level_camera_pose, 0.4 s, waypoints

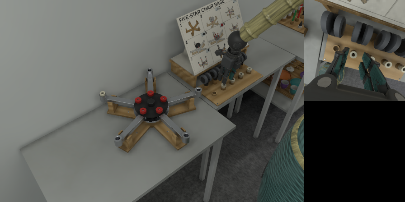R 334 951 1101, -7 99 8, 79 1 61, 40. Camera 1033, -3 71 70, 100 4 0
R583738525493599508579501561040

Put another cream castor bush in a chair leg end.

R583748525
